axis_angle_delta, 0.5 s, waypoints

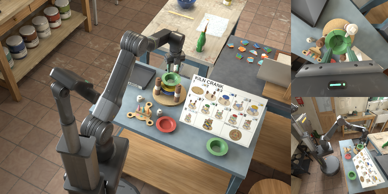R 640 -282 214, -1 0 -100, 48 -88 0, 48. Base. Camera -767 -372 1531, 65 12 -75, 21 -98 3

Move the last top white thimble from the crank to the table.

position: 6.9 -1.4 0.4; rotation: 0.06 -0.05 -1.00 5.0
base: 0.0 0.0 0.0
